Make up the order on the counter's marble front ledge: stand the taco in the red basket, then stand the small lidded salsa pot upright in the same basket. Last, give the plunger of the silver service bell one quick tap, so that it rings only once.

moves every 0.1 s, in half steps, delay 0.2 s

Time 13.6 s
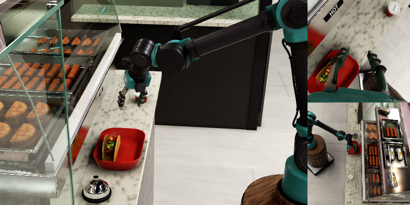C526 R483681633480589540592502540060

R536496605502466500500
R533496604502464500500
R532498606502464502500
R530500606504464501500
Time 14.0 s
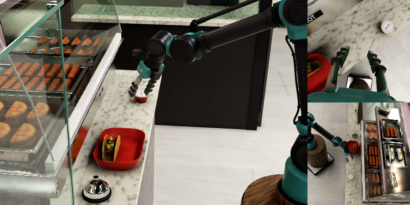C526 R491681656470589534578502563059

R530500606504464499500
R530500604504462499500
R529500600502464500500
R525500591502468500500
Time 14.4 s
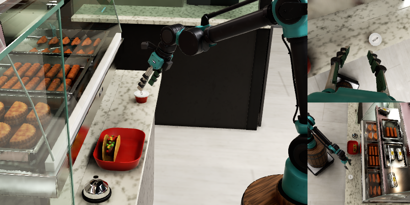C526 R497682676462588527560502580059

R519500572504476499500
R513498548502484500500
R507496527502490500500
R505498513
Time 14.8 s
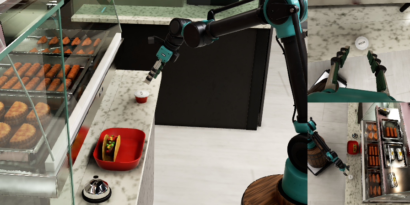C526 R502682697456588518539500592059

R503498504
R502496500500500500500
hold
hold
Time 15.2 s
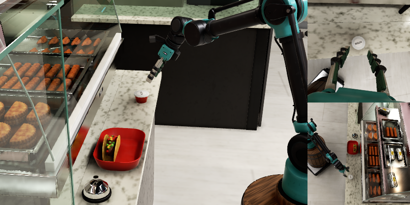C526 R503682700456588517536500593059

R500498498
hold
hold
R499498496
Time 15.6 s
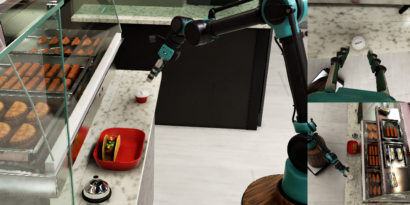C526 R503682700456588517535500594059

R497498496
hold
hold
R502496498
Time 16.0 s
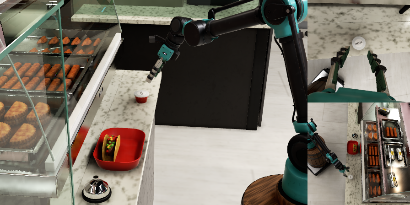C526 R502682700456588517535500594059

R500500498500500500531
R490518502
R477538508
R468556512
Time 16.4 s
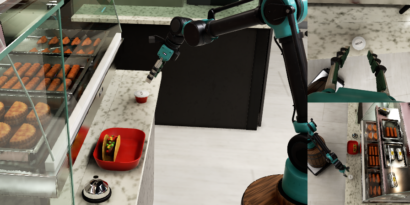C526 R502683700456588517535500593059

R464566513
R466562512
R471550509
R481534506
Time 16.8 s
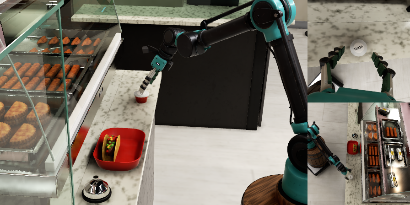C526 R495696703456588517535500594091

R490520502
R494510501
R496504501
hold
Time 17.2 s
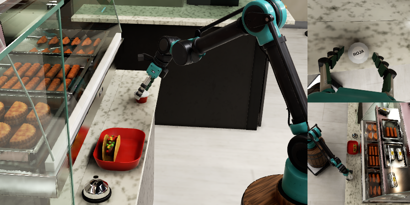C526 R491704704456588517535500593091

hold
hold
hold
hold
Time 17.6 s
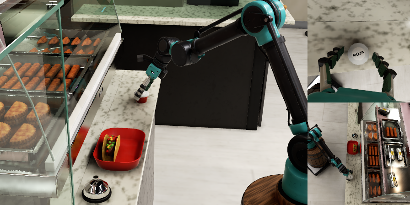C526 R491704704456588517535500594091

R504496499
hold
R502496498
hold
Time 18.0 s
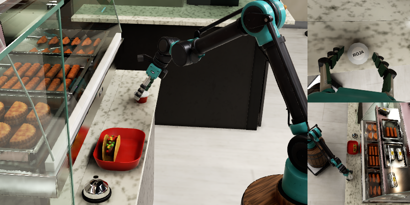C526 R491704705456588517535500593090

hold
R502496500500500502472
hold
hold
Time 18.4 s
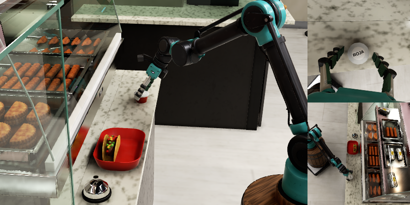C526 R491704704456588517535500594090

hold
hold
hold
R500492498
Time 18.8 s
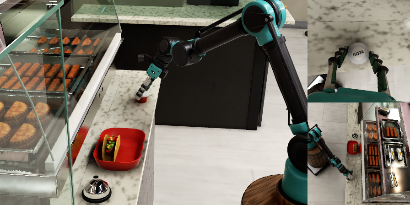C526 R491704705455588517535500594066

R504470497
R509446492500498500500
R512428477502496500500
R508428458502494500500
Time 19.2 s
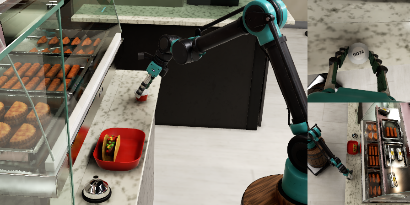C526 R492700704455588517535500594064

R503446428500494500500
R499470407500494500500
R497486395500494500500
R496494391500492500500
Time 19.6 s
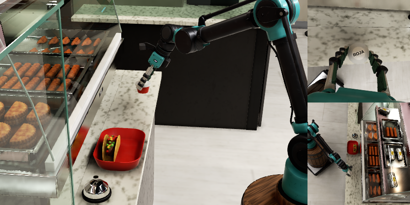C526 R493688693455588515531500595064

R494496389500492500500
R494494389498492500500
R494494391498492500500
R496496391498492500500
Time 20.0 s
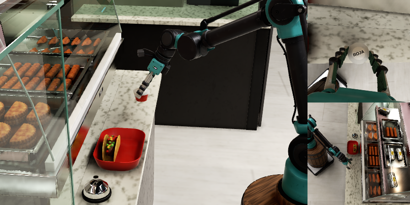C526 R491687670454588513527499596064

R496496391500492500500
R494496391500492500500
R494494391498492500500
R494494391498492500500
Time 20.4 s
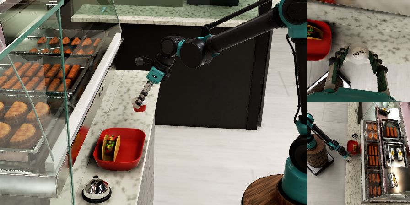C526 R490687646453588511521499598064

R496496391498492500500
R496496391498492500500
R494498393498494500500
R493500396498494500500
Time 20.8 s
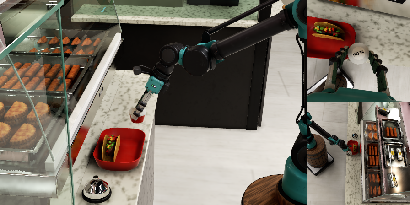C526 R489687623453588508516499599064

R492502404498492500500
R493506418500492500500
R493506442
R495504462498496500500
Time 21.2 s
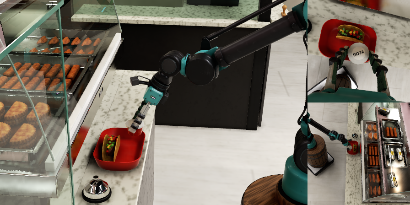C526 R487687601453588506511500599064

R498502480
R500500490
R501498496
hold
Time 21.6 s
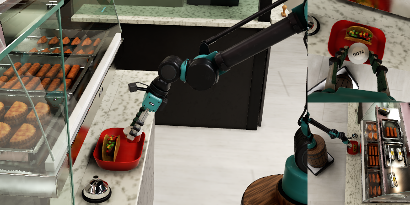C526 R486689594453588505509500600064

hold
hold
hold
hold
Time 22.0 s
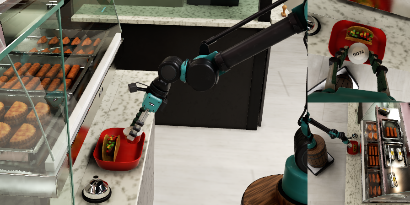C526 R486689594453588504509500600064

hold
hold
R494516501
R490536502
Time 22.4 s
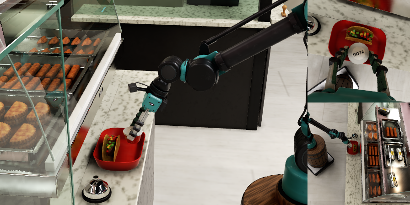C526 R486689594453588504509500600064

R490544502
R494542499
R498536498
R500528500
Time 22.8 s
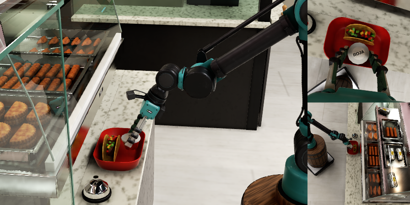C526 R484696594452588504509500600064

R502518500
R502512500
hold
hold
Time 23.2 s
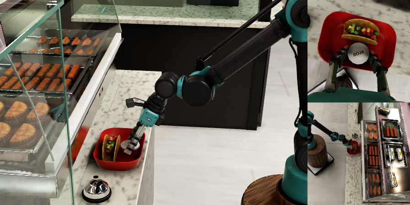C526 R484703594452588504509500600064

R502498500500500500513
hold
hold
hold
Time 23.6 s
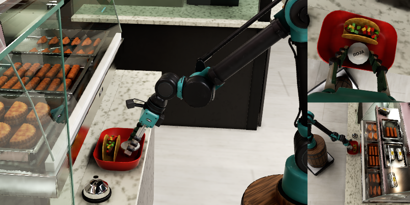C526 R484703594452588504509500600064

hold
hold
R502494500
R506472499
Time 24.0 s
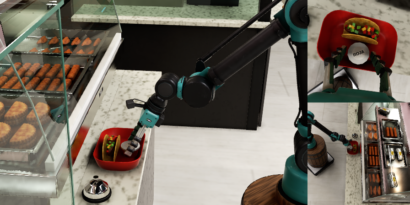C526 R484703594452588504509500600078

R510446498
R511428492
R507424484
R500440478
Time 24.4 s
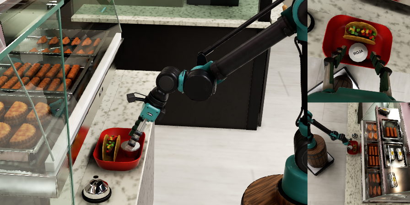C526 R485698594453588504509500600078

R493462475
R492482481500500500500
hold
hold
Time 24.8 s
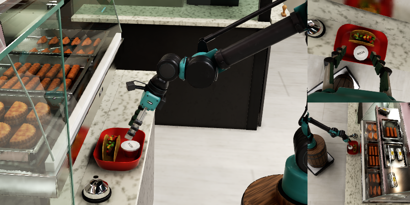C526 R485686590453588504509500600078

hold
R493494475500500500460
R484492446500500500460
R477488421500500498460
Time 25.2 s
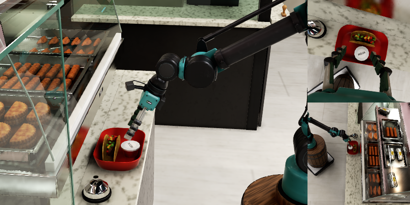C526 R484685588453588504509500600078

R473488407500500498460
R469488400500500498460
R469488398500500498460
R469490398498500498462
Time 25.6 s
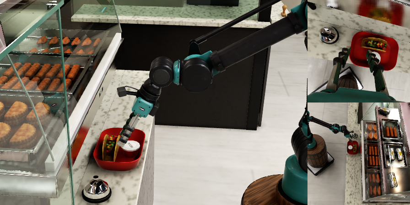C526 R479683574454589505509500600052

R469492400
R471496410
R478496423500500500500
R484496446
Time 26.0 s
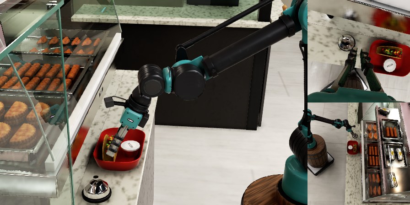C526 R471682549455589505510500600005

R491496465
R494498481
R498498490
R502496498498500498500
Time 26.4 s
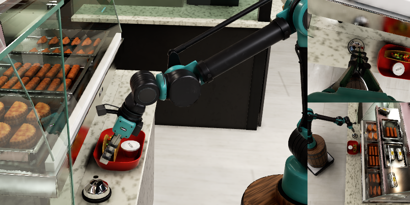C526 R468682538456589505510499599000

hold
hold
R502498502
hold
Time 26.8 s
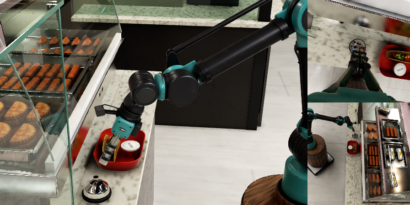C526 R467682538456590504510500599000

hold
R476498502
R456502504
R460520503
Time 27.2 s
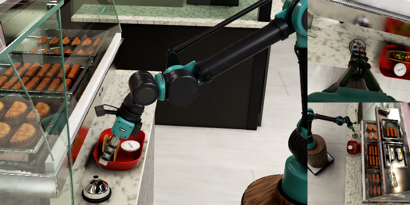C526 R467682538456590504510500599000

R480536502
R494550501
R500554502
R504540501
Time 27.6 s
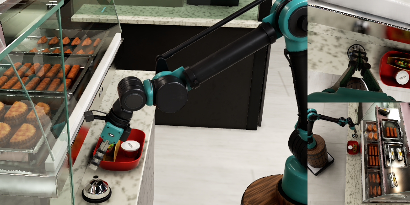C526 R459688538456590504510500599000

R504516499
R504480499
R502454500
R502442500
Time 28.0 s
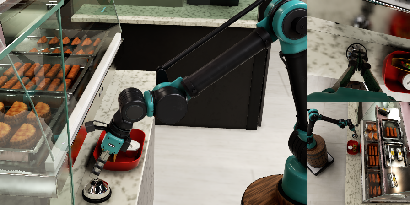C526 R460694539456590504510500599000

R502446500
R502460500
R502474500
R502486500
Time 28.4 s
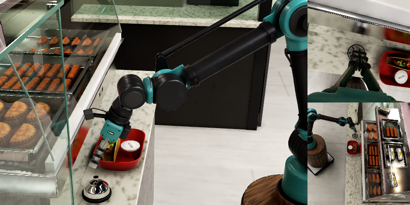C526 R460685538457590504510500599000

hold
R502496502
hold
hold
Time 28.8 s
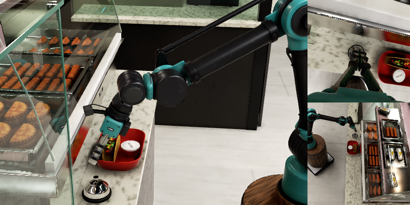C526 R460682538456590504510500599000

hold
R522474498500500502540
R544452496500500502540
R558436495500500500540
